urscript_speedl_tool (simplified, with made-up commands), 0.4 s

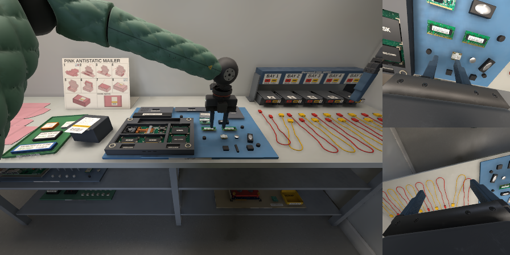R 507 153 376, 0 100 0, -100 0 0, 110. L 108 326 506, -1 100 0, 100 1 0, 39. Head 0 33. Camera 1256, 0 56 83, 100 0 0

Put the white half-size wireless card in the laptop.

right: speedl(in_tool([0.000, 0.003, -0.001, 0.00, 0.00, 0.00]), a=5)
right: rq_move(0)
left: speedl(in_tool([-0.006, 0.057, 0.046, 0.00, 0.00, 0.00]), a=5)
left: rq_move(165)
set_head([0.00, 0.00])
